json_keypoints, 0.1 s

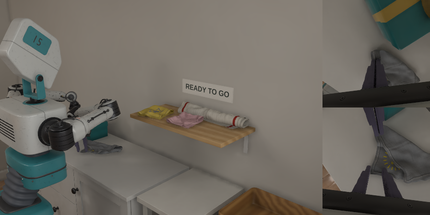R 400 208 68, 26 26 -93, 70 -71 0, 34. L 472 296 91, 9 -26 -96, 91 -37 19, 2. Base. Camera -529 -1360 839, 68 68 -29, 71 -71 -1
{"right": {"points": [368.8, 176.2, 179.7, 381.4, 227.0, 68.4, 419.5, 188.6, 68.3]}, "left": {"points": [461.6, 326.6, 206.7, 482.5, 291.6, 93.3, 462.5, 299.7, 89.2]}, "base": [0.0, 0.0, 0.000]}

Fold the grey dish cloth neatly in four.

{"right": {"points": [368.1, 177.4, 172.7, 380.7, 228.2, 61.4, 418.8, 189.9, 61.3]}, "left": {"points": [461.4, 326.4, 206.8, 482.8, 291.4, 93.4, 461.9, 299.9, 89.1]}, "base": [0.0, -0.1, 0.000]}
